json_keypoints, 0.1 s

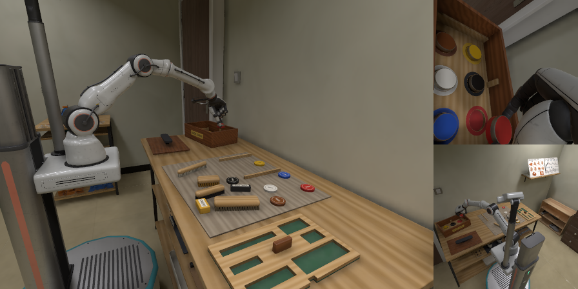R 836 276 140, 30 -20 -93, 52 85 -2, 28, tips 21 33 176, 22 100 178, 9 64 89, -14 60 80, -31 59 72. Base. Camera 203 -1056 440, 40 87 -29, 91 -41 1
{"arm": {"points": [800.0, 300.1, 252.3, 823.4, 255.6, 140.7, 848.4, 296.6, 140.0], "thumb": [21.3, 32.6, 176.4], "index": [21.5, 99.5, 177.9], "middle": [9.2, 64.3, 89.1], "ring": [-14.1, 60.1, 79.6], "little": [-30.8, 58.9, 72.0]}, "base": [0.0, 0.0, 0.000]}

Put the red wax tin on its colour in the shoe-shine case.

{"arm": {"points": [822.5, 314.8, 211.7, 854.7, 282.2, 99.6, 868.4, 311.6, 99.7], "thumb": [22.3, 47.5, 173.5], "index": [22.8, 85.6, 175.0], "middle": [9.2, 64.4, 89.1], "ring": [-14.6, 60.0, 79.8], "little": [-30.1, 58.5, 72.5]}}
